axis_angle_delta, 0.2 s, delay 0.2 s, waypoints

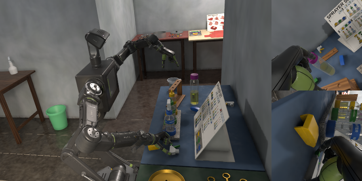R 444 -227 816, 76 -4 -65, 5 100 -1, 49, tips 15 2 125, 15 89 126, 6 43 71, -10 40 63, -21 40 57. L 451 290 1119, 10 -2 -99, -97 21 -11, 64, tips 15 7 125, 15 -100 125, 6 -44 74, -10 -40 66, -22 -39 59. Base. Camera 507 -1240 1642, -19 89 -41, 98 16 -11

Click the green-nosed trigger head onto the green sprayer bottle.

right position: 0.0 -0.1 0.4; rotation: 0.07 -0.14 0.99 0.4; gripper: 3.4; thumb: 0.2 4.3 -0.6; index: 0.4 -4.1 -0.7; middle: 0.0 0.0 -0.4; ring: 0.0 0.0 -0.4; little: 0.0 0.1 -0.3
left position: 0.0 0.0 0.0; gripper: 6.3; thumb: 0.0 0.0 0.0; index: 0.0 0.0 0.0; middle: 0.0 0.0 0.0; ring: 0.0 0.0 0.0; little: 0.0 0.0 0.0
base: 0.0 0.0 0.0
